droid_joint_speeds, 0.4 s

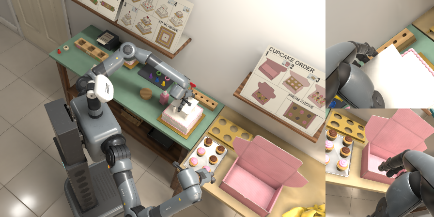R joints -20 68 71 104 -95 106 170, 330 -510 317, 0 0 -100, 100 0 0, 96, tips 17 -13 122, 29 106 123, 6 107 125, -18 107 121. L joints 114 36 -102 81 -97 72 -86, 607 -22 164, 2 -3 -100, -92 -40 -1, 96, tips 17 23 117, 30 -117 117, 6 -117 118, -19 -117 115. Torso joints 573. Base. Camera -192 -824 1632, 36 46 -81, 86 -50 10

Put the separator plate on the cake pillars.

[0.00, 0.00, 0.00, -0.01, 0.00, 0.00, -0.01, 0.00, 0.000, 0.000, 0.000, 0.000, 0.000, 0.000, 0.000, 0.000, 0.000, 0.000, 0.000, 0.000, -0.06, -0.08, -0.02, -0.04, -0.06, -0.05, 0.06, 0.00, 0.000, 0.006, -0.002, 0.000, -0.004, -0.003, 0.000, 0.000, 0.000, 0.000, -0.002, -0.001, 0.000, 0.000, 0.000, 0.000]
